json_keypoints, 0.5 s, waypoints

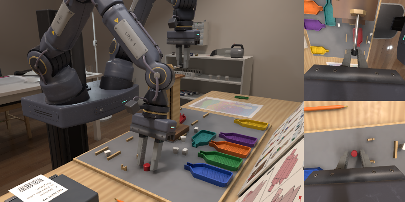R 529 -266 28, -2 -27 -96, -100 4 1, 32. L 446 82 235, 0 0 -100, -100 4 0, 16. Base. Camera 853 -721 354, -54 80 -28, 83 56 -1
{"right": {"points": [530.5, -234.5, 143.6, 554.6, -267.3, 27.7, 502.4, -265.4, 28.1]}, "left": {"points": [445.8, 81.9, 355.4, 428.1, 82.7, 235.3, 464.4, 81.3, 235.4]}, "base": [0.0, 0.0, 0.000]}

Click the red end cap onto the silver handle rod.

{"right": {"points": [530.2, -235.7, 140.2, 538.5, -267.9, 24.5, 518.3, -267.1, 24.6]}, "left": {"points": [443.4, 24.6, 355.4, 433.8, 24.9, 235.3, 453.8, 24.1, 235.4]}}
